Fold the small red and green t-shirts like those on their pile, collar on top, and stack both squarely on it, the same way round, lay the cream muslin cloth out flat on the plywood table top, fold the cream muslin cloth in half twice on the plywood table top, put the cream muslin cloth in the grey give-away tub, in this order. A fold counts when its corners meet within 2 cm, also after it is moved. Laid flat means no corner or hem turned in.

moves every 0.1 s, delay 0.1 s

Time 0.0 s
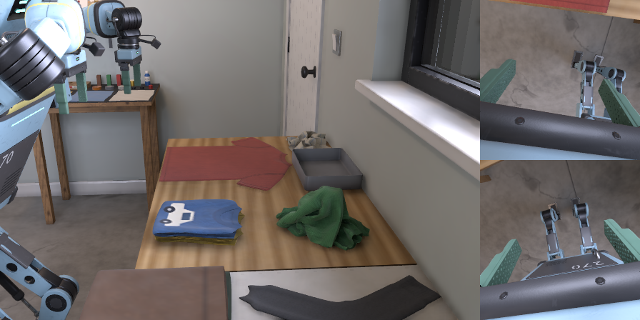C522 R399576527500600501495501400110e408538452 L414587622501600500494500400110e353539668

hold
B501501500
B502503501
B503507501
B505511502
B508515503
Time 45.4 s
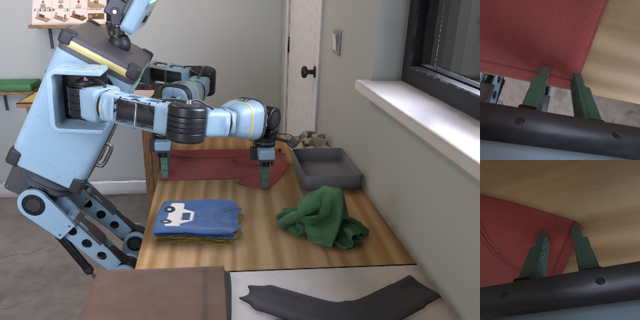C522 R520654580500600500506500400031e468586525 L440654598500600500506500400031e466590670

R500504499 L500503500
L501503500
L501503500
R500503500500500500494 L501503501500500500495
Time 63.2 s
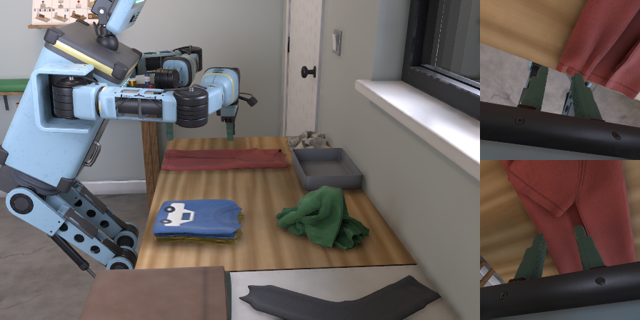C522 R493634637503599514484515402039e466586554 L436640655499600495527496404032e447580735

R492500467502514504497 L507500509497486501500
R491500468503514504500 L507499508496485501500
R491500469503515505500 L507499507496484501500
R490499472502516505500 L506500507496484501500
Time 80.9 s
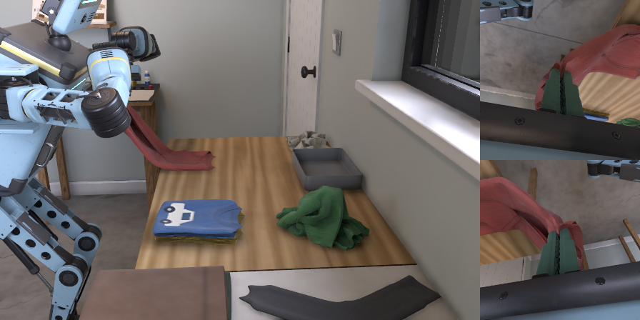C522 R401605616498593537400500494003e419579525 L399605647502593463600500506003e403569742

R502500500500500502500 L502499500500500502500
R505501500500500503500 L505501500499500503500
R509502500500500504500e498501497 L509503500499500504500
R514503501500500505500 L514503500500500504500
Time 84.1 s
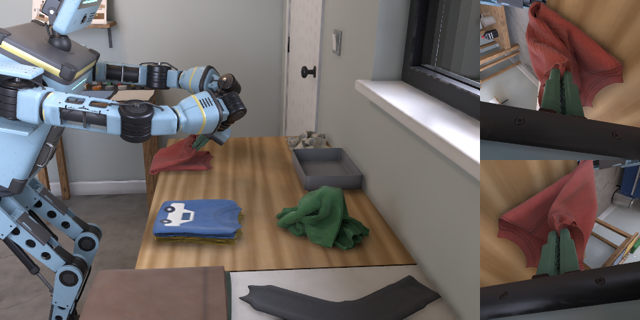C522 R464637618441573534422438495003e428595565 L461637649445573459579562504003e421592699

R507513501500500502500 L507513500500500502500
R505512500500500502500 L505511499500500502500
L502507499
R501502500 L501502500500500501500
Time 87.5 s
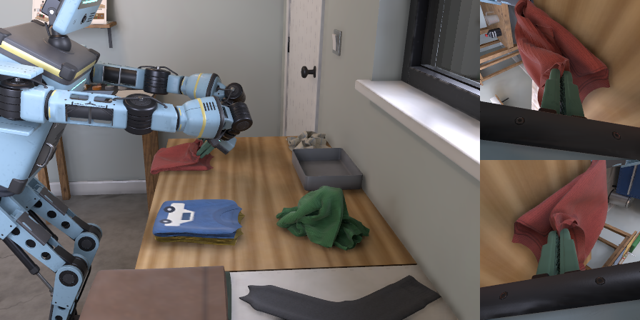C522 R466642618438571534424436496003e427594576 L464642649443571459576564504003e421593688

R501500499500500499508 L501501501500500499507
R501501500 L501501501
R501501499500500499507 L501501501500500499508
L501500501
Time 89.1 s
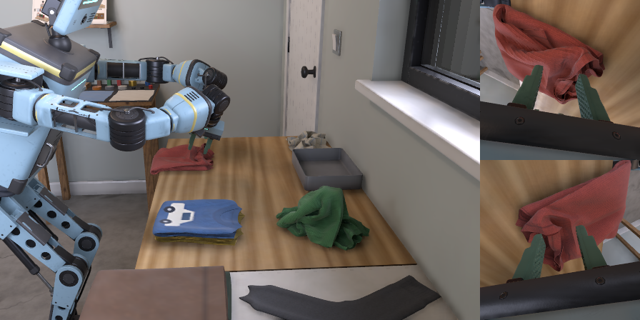C522 R464637617474590536404474494047e425595542 L462637650478590461596526506045e415588722

R489498499501500488500 L489500499501500487504
R488500499501500489500 L488500499501500489500
R488500500501500489503 L489499499501500490500
R489500500501500490500 L490500500501500490500
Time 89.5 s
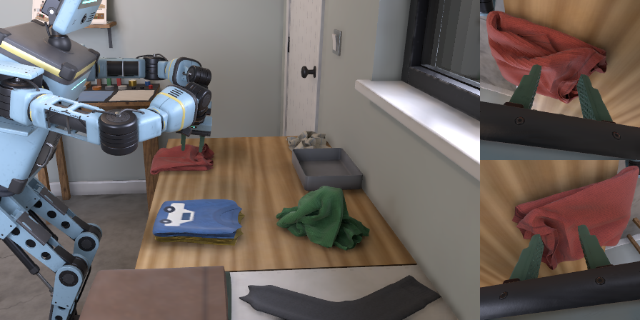C522 R459637617490593537400492494050e422595533 L457637650495593463600508506049e411587730

R490499499501500492500 L491500500500500492500
R494500499 L494500500500500495500
R498500500500500499500
hold
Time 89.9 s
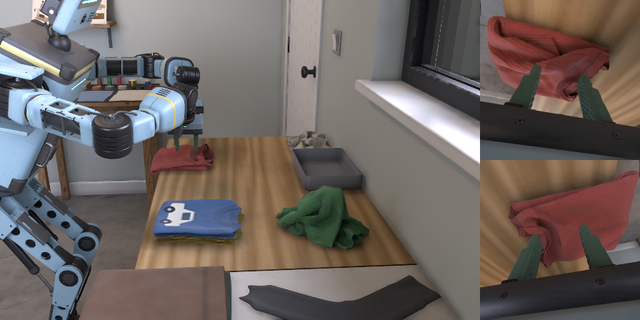C522 R456637617497593537400500494050e420595529 L454637650503593463600499506049e409587734

hold
hold
hold
R499501504500500499492 L499499504
R498503509500500498483 L499499509
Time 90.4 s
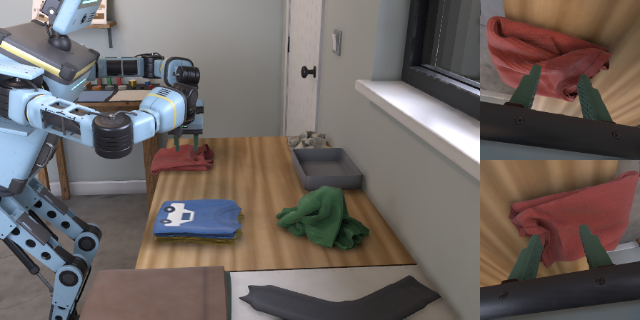C522 R456637617498593537400500494050e420595530 L454637650502593463600500506049e409587734

R498504511500500497500 L499498513
R498504511501500497487 L498498514
R498505511501500497500 L496498514
R498506510500500497488 L495499515
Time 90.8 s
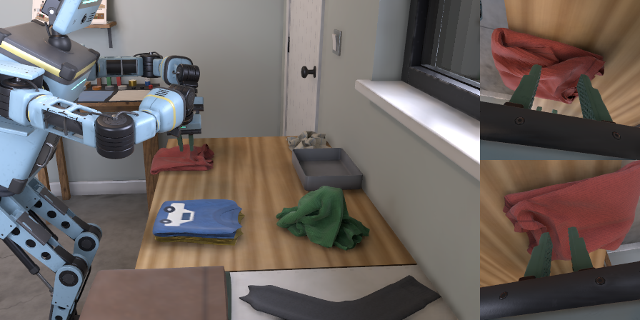C522 R455639622502593538400505494023e421596532 L453636656502593463600500506049e406587739

R499506510500500497500 L494498516
R500507509500500497496 L492498517
R500508508500500496500 L491498518499500499500
R501509506501500496495 L490498519498500497500
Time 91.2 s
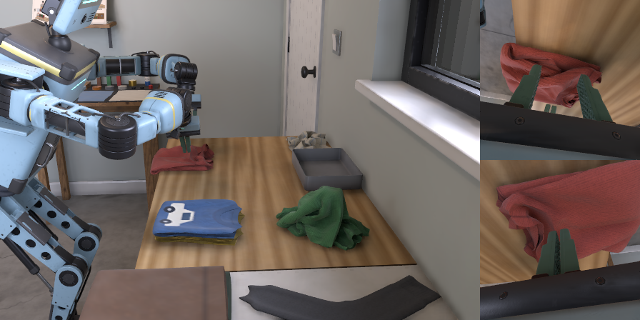C522 R455642626507592538401509494004e422598534 L450635663503593462600499506049e401587745

R502511505501500496500 L488498520496500495500
R503513504500500496500 L485498521495500493500
R503512504500500496500 L483498519495500492500
R504510503500500497500 L482498515495501492500
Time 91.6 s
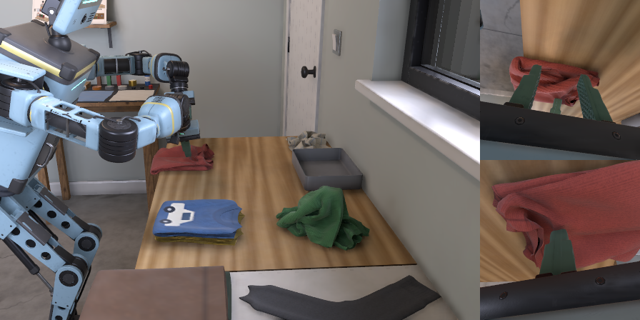C522 R456647628512592538401515494000e421601535 L443634672512589456599490506049e389588756

R507506502500500498500 L481499510496501492500e471498520
R511503501 L481500506497501493500
R514502501 L482501504497501493500
R517501501 L483501503497500493500
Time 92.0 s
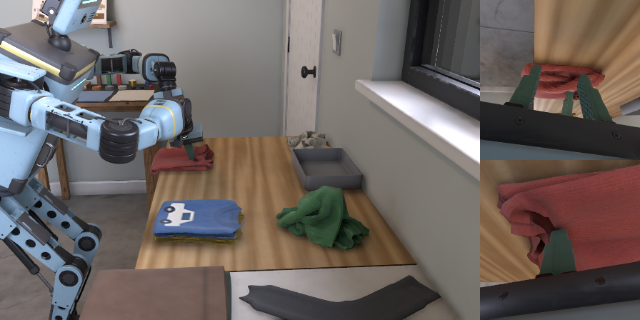C522 R461649628514591538402517494000e422601537 L435633675521585451598479505049e378587764

R517500501 L484501502497500494500
R517500501 L486500501497501494500
R518501501 L488501501498501495500
R519501501 L489501500499501496500
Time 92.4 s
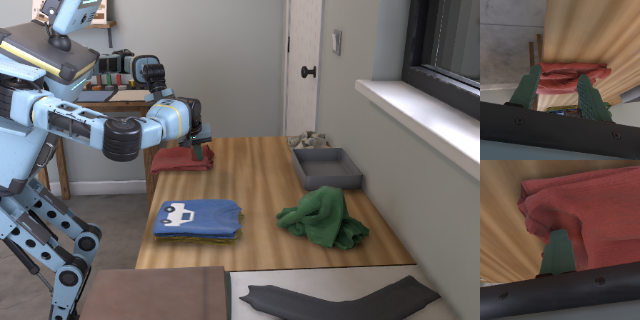C522 R468649628514591538402517494000e423601541 L429633676528580448595470506049e369588768

R519500502 L490501499499501497500
R518500501 L491500499498500497500
R515500501 L492500499498500496500
R511500501500500500510 L493500500499501496500
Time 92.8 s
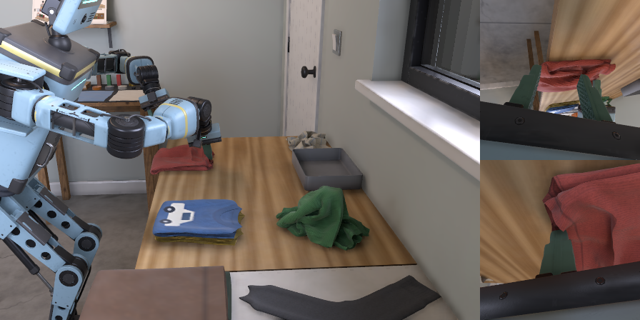C522 R476649629513592538402517494000e424600545 L425633675532577446594465506049e364588769

R507499500500500500507 L495500500499501497500
R503498499500500501509 L496500500499500498500
R500494496500500502500 L496500499500500498500
R499490494500500503508 L496500500500500498500
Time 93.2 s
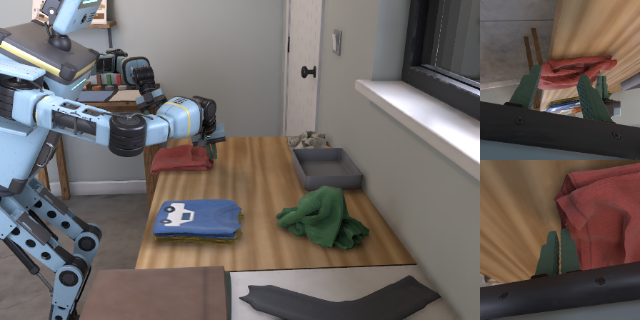C522 R477648628512592538401515494008e425600546 L423633675535576445592461505049e362588770

R500487492500500503500 L496500500500500498500
R500485491500500503504
R499484490 L498500500500500499500
R499484489500500502503 L498500500500500499500
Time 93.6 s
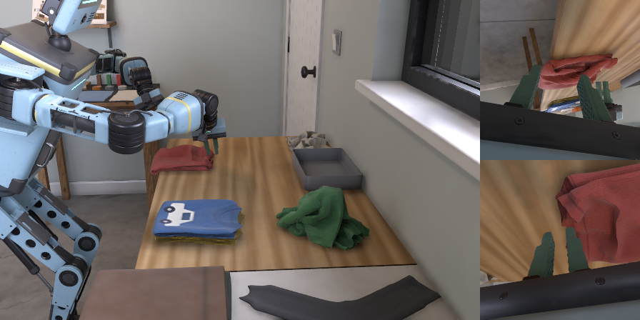C522 R477642625508592538401512494017e425597543 L422633675537575445591459505049e360588771

R499484490500500502500 L498500500500500499500
R499485491500500502500 L499500500500500499500
R499492495
R500498498
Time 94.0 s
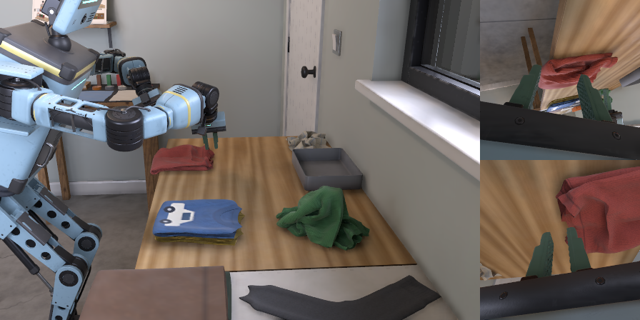C522 R477636621506592538401509494020e425594541 L421633675538574445591458505049e359587771

R500500500
hold
R499499500499500500505
R493495501498500497500e499493494
R486491502498501494506
R481488502497501493500
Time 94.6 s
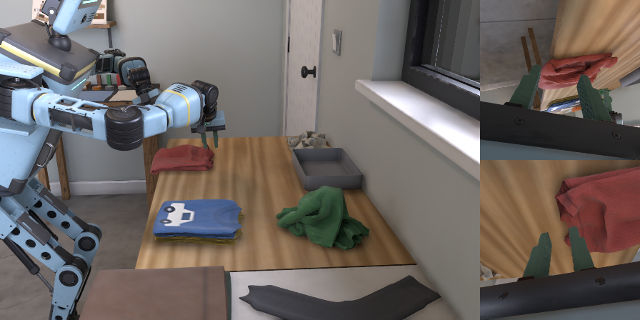C522 R475635621509593537401512494031e424592539 L421633675537574445591458505049e359588771

R479488502497501492506
R478487503497501491500
R477488503496502491508
R476489503496502490500
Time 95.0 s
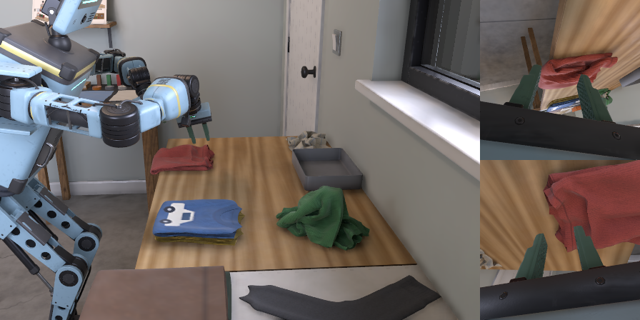C522 R466629622521592532403524495043e423588535 L421633675537574445591458505049e359587771

R475490503496501489507
R474491503496501489500
R473492504495502489509
R473494505495502488500
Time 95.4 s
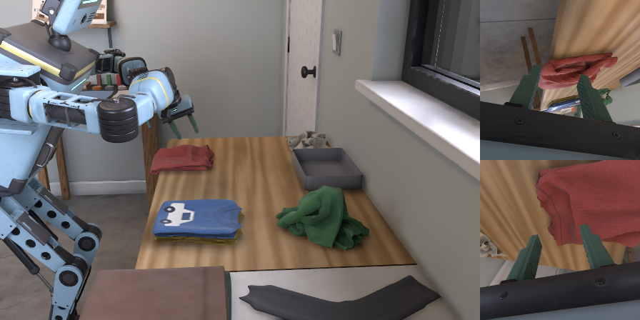C522 R455625624537589526408539496059e424585535 L421633675537574445591458505049e359587771

R472497504495502488507
R471499504496502488500
R471501505497503487507
R471504506497504487500e508497527
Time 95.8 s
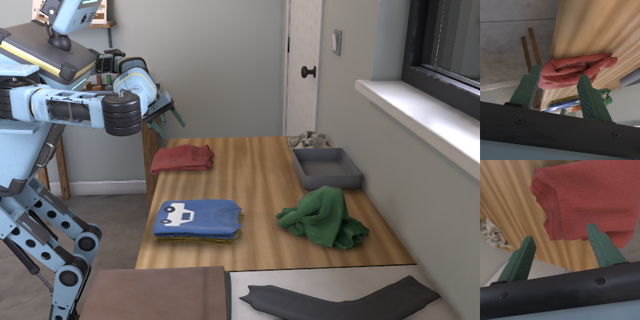C522 R442624626554582518417555495074e426584542 L421633675537574445591458505049e359588771

R470506506497504487506e508490534
R471507505496504488500e507481541 L500500500
R473509505496504488507e506478545
R476512504497503488500e501482550
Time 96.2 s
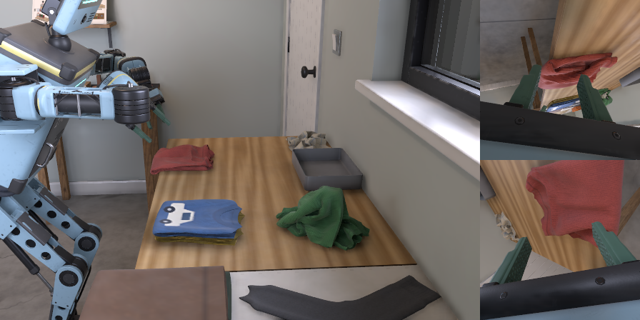C522 R430626629570571511429570497087e429577559 L421633675537574445591458505049e360588771

R478512504497503488500e500489549
R481514503498503490500e495495549
R484517503499502492500e493497544
R486522503499501493500e492497542
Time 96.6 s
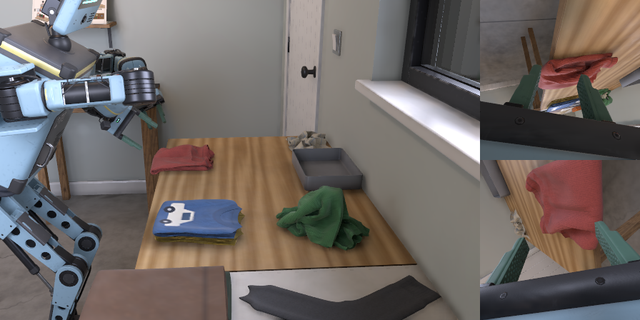C522 R421632630581558506442581497088e428574579 L421633675538574445591458505049e360588771

R488526503500500494503e489498542
R493526502500500495500e490501534
R498524501500500497500e493506522
R505521501
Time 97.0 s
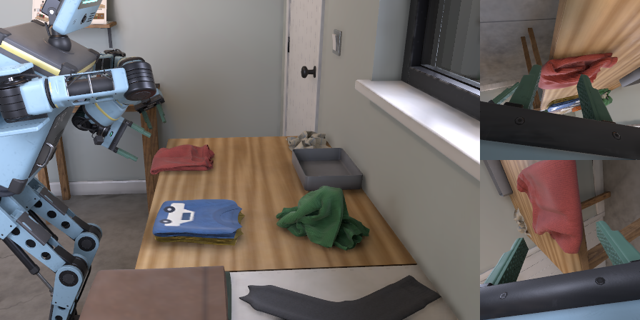C522 R417643631586551505449586497091e424574594 L421633675538574445591458505049e360588771

R511517501500500500500
R509509500
R503503500
hold
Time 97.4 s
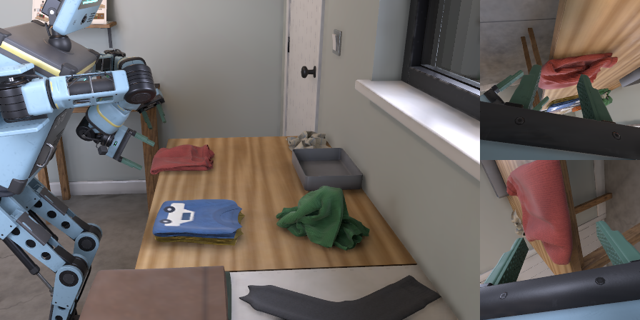C522 R420648632586550505450587497091e424576593 L421633675537574445591458505049e360588771

hold
R504502500500500500496
R509504501500501500492
R513505501
